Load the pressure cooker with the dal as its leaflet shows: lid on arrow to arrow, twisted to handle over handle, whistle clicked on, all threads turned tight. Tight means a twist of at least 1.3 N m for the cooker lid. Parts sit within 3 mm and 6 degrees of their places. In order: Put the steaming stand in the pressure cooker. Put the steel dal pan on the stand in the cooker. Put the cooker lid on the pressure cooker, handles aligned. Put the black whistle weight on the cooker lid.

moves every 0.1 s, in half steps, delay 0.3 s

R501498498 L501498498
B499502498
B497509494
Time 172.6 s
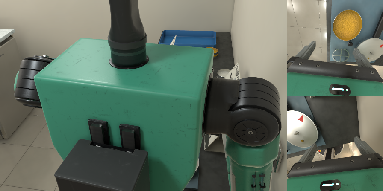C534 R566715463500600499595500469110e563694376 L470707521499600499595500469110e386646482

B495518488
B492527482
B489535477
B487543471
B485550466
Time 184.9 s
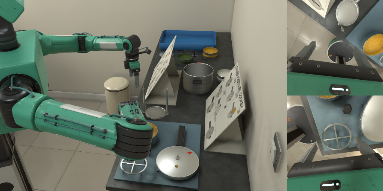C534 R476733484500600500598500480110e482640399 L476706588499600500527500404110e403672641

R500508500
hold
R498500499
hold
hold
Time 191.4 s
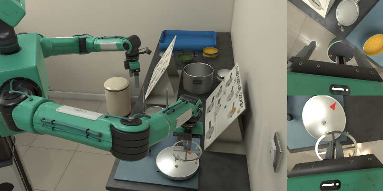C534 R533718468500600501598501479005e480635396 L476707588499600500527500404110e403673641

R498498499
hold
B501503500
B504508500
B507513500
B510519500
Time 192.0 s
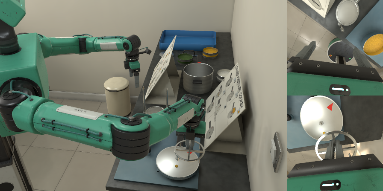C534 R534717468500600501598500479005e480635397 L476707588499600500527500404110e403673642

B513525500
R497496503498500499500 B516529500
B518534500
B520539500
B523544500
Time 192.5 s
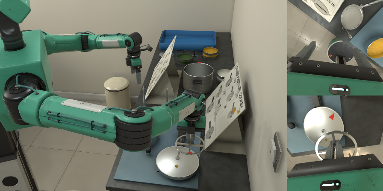C534 R537717480500600501598500479005e483635409 L479707600499600500527500404110e406673654

B525548500
B527551501
B528555501
B530559500
B531560500
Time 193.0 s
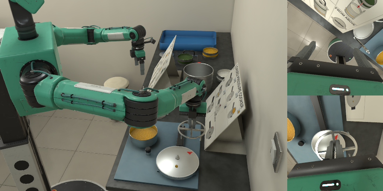C534 R543717506500600500598500479005e489635435 L485707627499600500527500404110e412673680

B533562501
B534565501
B534565500
B535567500
B536568500
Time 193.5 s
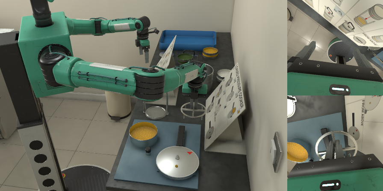C534 R549717538500600500598500479005e495635463 L491707659499600500527500404110e417673708

B535566500
B534565500
B533564500
B533563500
B532562501
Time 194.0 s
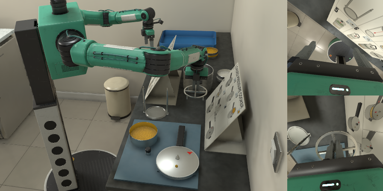C534 R558717578500600500598500479005e503635502 L500707698499600500527500404110e426673747

B530558501
B529556500
B527551500
B525548500
B524545500
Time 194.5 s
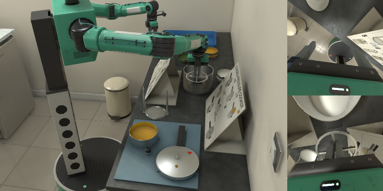C534 R566717614500600500598500479005e511635539 L507707735499600500527500404110e433673784

B521540500
B519536501
B515530500
B513526500
B510520500
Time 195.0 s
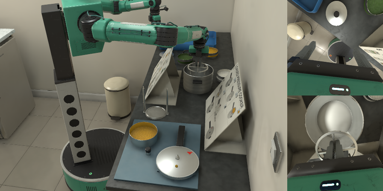C534 R572717642500600500598500479005e518635570 L513707763499600500527500404110e440673815

B508514500
B505508500
hold
hold
hold
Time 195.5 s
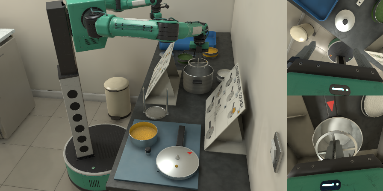C534 R574717653500600500598500479005e520635581 L515707774499600500527500404110e442673826

hold
hold
hold
hold
hold
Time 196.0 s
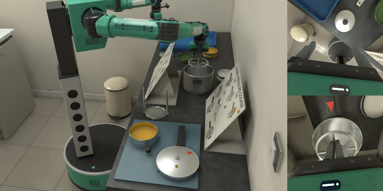C534 R574717653500600500598500479005e520635581 L515707773499600500527500404110e442673826

R497500497
R498514493
R499536489
R501562490
R500582494
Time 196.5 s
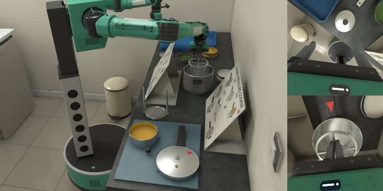C534 R574718653500600500598500480005e520635581 L515707773499600500527500404110e442673826

R499590497e509542524
R498588499e510542528
R498570499e508538526
R496554499e506532521
R496536499
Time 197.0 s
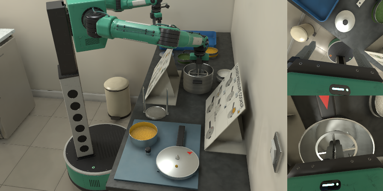C534 R574738651500600500598500480005e521643583 L515707773499600500527500404110e442673826

R497524501
R497520501
R498520499
R498510499
hold
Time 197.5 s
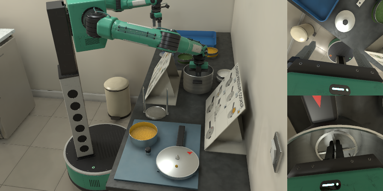C534 R574750651500600500598500479005e522650587 L515707773499600500527500404110e442673826

hold
R498498499500500500514
hold
hold
hold
R498488499
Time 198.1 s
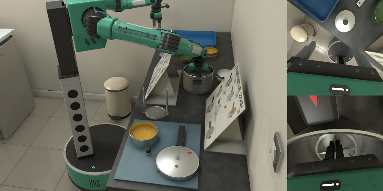C534 R574753651500600500598500480017e522652588 L515707773499600500527500404110e442673826

R498466499
R498436499
R496410499e497454482
R496394494e496446480
R492390485e490448472
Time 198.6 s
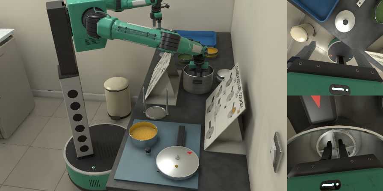C534 R574746651500600500598500480019e521649586 L515707773499600500527500404110e442673826

R485404461e481458456
R476428431e467468439
R468456405e455478424
R463484395
R462494391499500502511
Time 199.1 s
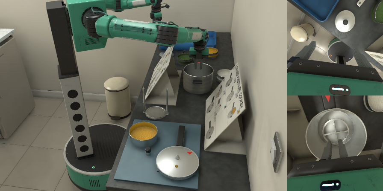C534 R572722645500600500598500480019e518638578 L515707773499600500527500404110e442673826

R464500391
R464502391
R461502393
R461502393e431500442
R463504393
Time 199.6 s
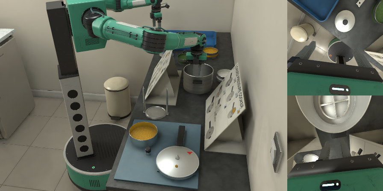C534 R562719614500600500598500480030e499636552 L515707773499600500527500404110e442673826

R463506393
R462510391
R461510393
R459512394
R454512397
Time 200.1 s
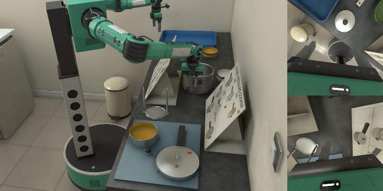C534 R553721588500600500598500480030e482637539 L515707773499600500527500404110e442673826

R449514399
R445514404
R438516408
R429516414
R424518418e416508485
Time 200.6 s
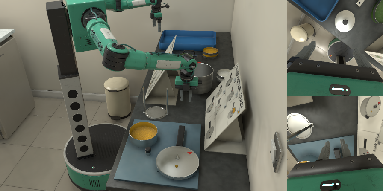C534 R541725560500600500598500480030e461640529 L515707773499600500527500404110e442673826

R420518423e415510489
R415518426e414510493
R415518432e419504497
R418520435e422500500
R431514446e442500502
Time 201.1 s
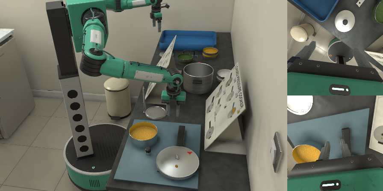C534 R520730536500600500598500480030e433642524 L515707773499600500527500404110e442673826

R448510460e457498503
R470506477e474500502
R486502491
R496498499
hold
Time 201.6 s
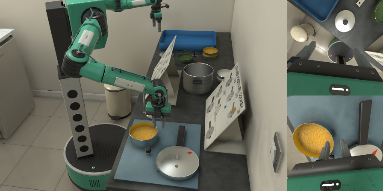C534 R504734524500600500598500480030e420643525 L515707773499600500527500404110e442673826

hold
hold
hold
R499496504
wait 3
R493516502501500498500
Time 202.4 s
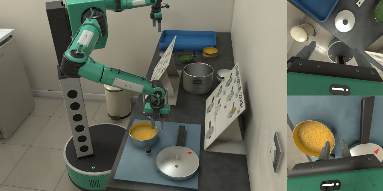C534 R504735523500600500598500479030e418643525 L515707773499600500527500404110e442673826

R491536501
R491546501
R496542501
R497536501
R497526501e517506499
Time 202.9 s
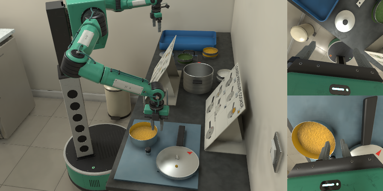C534 R503740523500600500598500480030e420643525 L515707773499600500527500404110e442673826

R497514501e506508500
hold
hold
hold
R497496501500500500470
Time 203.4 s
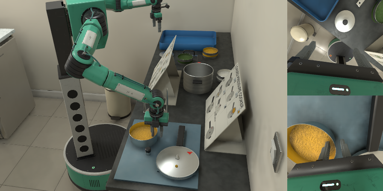C534 R503748523500600500598500480030e423644524 L515707773499600500527500404110e442673826

hold
hold
R497498501
hold
hold
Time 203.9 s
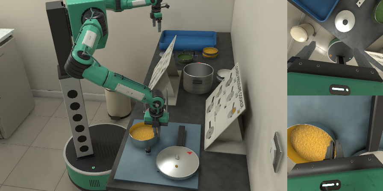C534 R503747523500600500598500479005e423644524 L515707773499600500527500404110e442673826

hold
hold
R500478500
R505456504
R523436514
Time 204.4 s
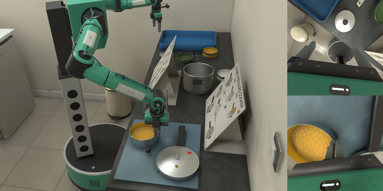C534 R503747523498600500598502479004e424644524 L515707773499600500527500404110e443673826

R549428523
R577438534e564500498
R594456539e582500500
R600466541e594496503
R598466541e598496509
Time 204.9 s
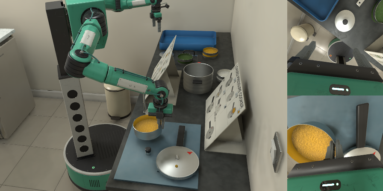C534 R513734527501600500598499480004e427643524 L515707773499600500527500404110e442673826

R596466540
R596464542
R595466544
R596466546
R590468553
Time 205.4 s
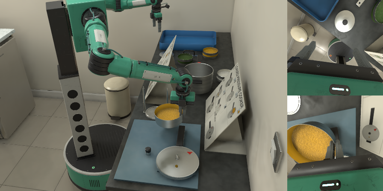C534 R537727536501600500598499479004e446642526 L516707773499600500527500404110e442673826

R584466563
R574466575
R562468586498500499500
R550470596e570484544
R540472604e564484542
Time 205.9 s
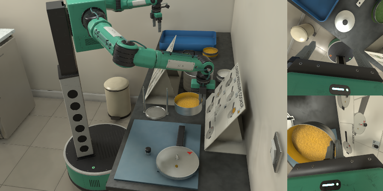C534 R562720550501600500598499479004e471638533 L516707773499600500527500404110e442673826

R529474604e560486543
R521478610e557488544
R519480609e555490545
R518480611e560488553
R518484611e559488557
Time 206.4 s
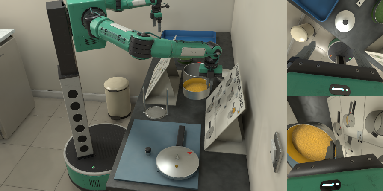C534 R576714579502600499598498479004e491635545 L515707773499600500527500404110e442673826

R518486611e560494562
R518488611e557492565
R517490609e555494569
R520490607e552498572
R518492611e552502578
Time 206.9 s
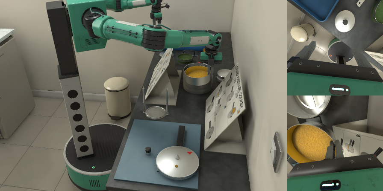C534 R582711608502600499598498479004e505632559 L516707773499600500527500404110e442673826

R516494604500500500500e550502579
R515494595e544502578
R512494573e532502563
R507494551e522504547
R501494523e512502527
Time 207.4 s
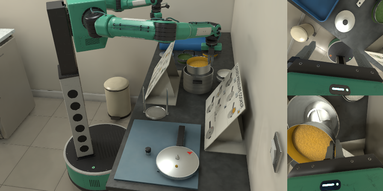C534 R588711636502600499598498479004e518632577 L516707773499600500527500404110e442673826

hold
R496494499
hold
R497496501
R496512501501500504500
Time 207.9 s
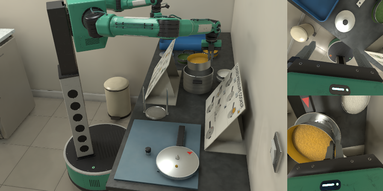C534 R590711643503600500598497479004e520632583 L515707773499600500527500404110e442673826

R496530501500500506500
R494556500
R496570501501500503500
R496574501e508536521
R496566501
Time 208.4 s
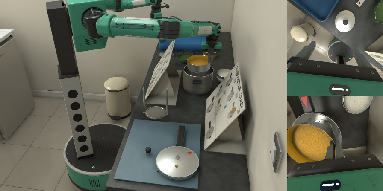C534 R590718643501600499598499479004e521636585 L515707773499600500527500404110e442673826

R496550501
R494536498
R496526499
R496520501
R496510501
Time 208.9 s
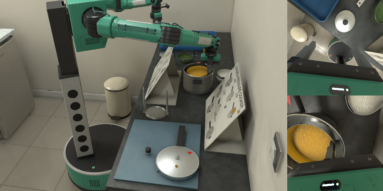C534 R590735643501600500598499479004e523644588 L516707773499600500527500404110e442673826

R496500501
hold
hold
hold
hold
hold
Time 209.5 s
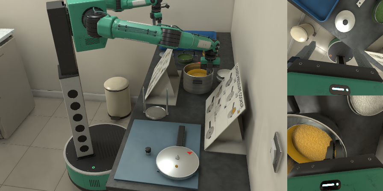C534 R589739643501600500598499479004e523646589 L515707773499600500527500404110e442673826

R496494499
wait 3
R498498499
R498504499
R498508499
R498508499
R496504499
R496504501501500498510
R496502499499500497508
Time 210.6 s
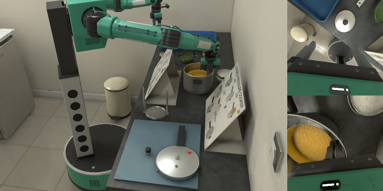C534 R590741643500600500598500479004e523647589 L515707773499600500527500404110e442673826

hold
hold
hold
hold
hold
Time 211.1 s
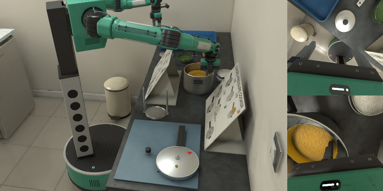C534 R589742643500600500598500479012e523648589 L515707773499600500527500404110e442673826

R498476499
R498452499e503476499
R498422499e502458494
R497404497
R492396487
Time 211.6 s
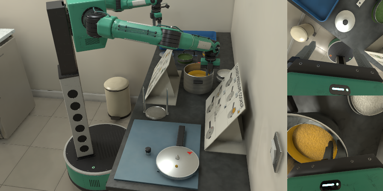C534 R590739643500600500598500479012e523647589 L515707773499600500527500404110e442673826

R483406469
R472436438e471468442
R460470411500500500540e459480426
R452492396500500500540e451492419
R452498396499500502533
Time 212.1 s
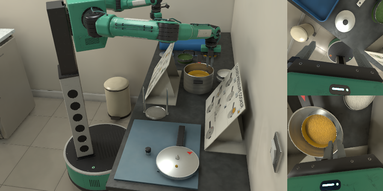C534 R588715638501600500598499479012e520635581 L515707773499600500527500404110e442673826

R453500398
R453502398
R453504398500500500500
R453506400
R453508398e438506446
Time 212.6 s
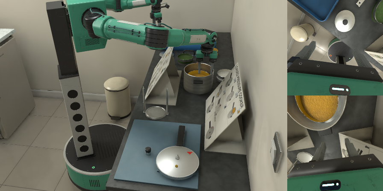C534 R576714611500600500598500479055e506633559 L515707773499600500527500404110e442673826

R455510401e440504453
R454512403
R453516400
R455518399
R455520401
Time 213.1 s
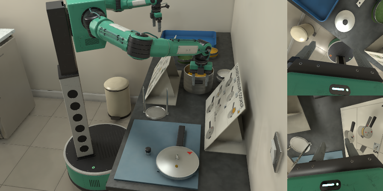C534 R563717584501600500598499479055e487635542 L515707773499600500527500404110e442673826

R454522403500498500500
R454520403
R454522403500500500500
R456524403
R456526403
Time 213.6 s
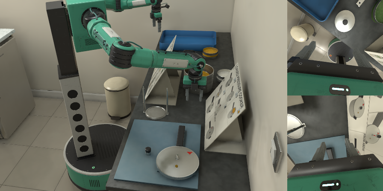C534 R550723555500600500598500480055e464639530 L515707773499600500527500404110e442673826

R455526405
R454528403
R456528403
R458528409e480508498
R462526418
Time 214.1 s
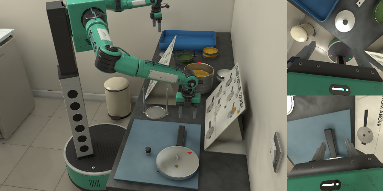C534 R540730531500600500598500480055e454641527 L515707773499600500527500404110e442673826

R469518435
R477512455
R488504479
hold
R497496501
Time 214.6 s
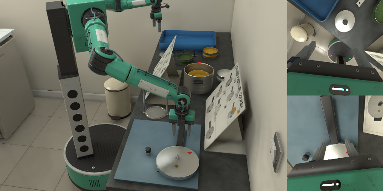C534 R530737510500600500598500480055e447642526 L515707773499600500527500404110e442673826

hold
R497500501
R495518503
R493538502
R493552502
R497552501
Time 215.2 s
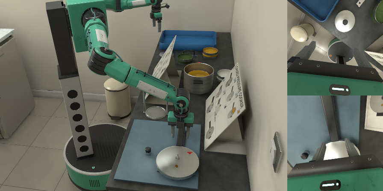C534 R529738508500600500598500480055e447642526 L515707773499600500527500404110e442673826

R497542501
R497530501500500500500
R495514503
R497502501
hold
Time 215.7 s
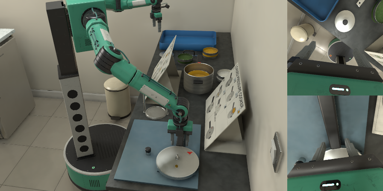C534 R529751508500600500598500480055e456642528 L516707773499600500527500404110e442673826

hold
R497496501500500500460
R497496501500500500460
R497498501500500500460
R497498501500500500468
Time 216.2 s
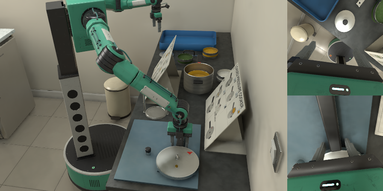C534 R529752508500600500598500480055e456642528 L515707773499600500527500404110e442673826

hold
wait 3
R497478501
R498454506e478492491
R505430518e469490492
R510416539498496499500
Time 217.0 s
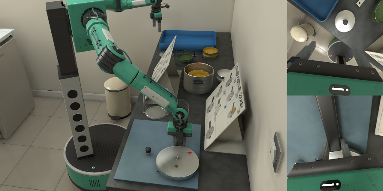C534 R529752508500600500598500480032e456642528 L515707773499600500527500404110e442673826

R519418563498492499500
R524434580498490499500
R530444590500488500500
R531446592500488500500
R529448592497488501500
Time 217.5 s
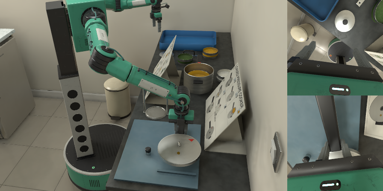C534 R531736516500600500598500482032e448640526 L515707773499600500527500404110e442673826

R530450596498488499500
R527454597500488500500
R525458599500488500500
R525462599498488499500
R524466600498488499500
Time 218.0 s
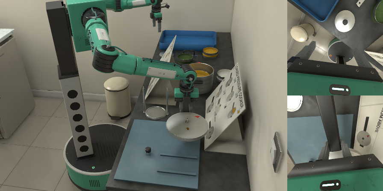C534 R540723540500600500600500493032e452640527 L516707773499600500527500404110e442673826

R521470602498488499500
R521474604498488499500
R518480605498488499500
R518482607500488500500
R516486606500488500500e572492536 Le503502499
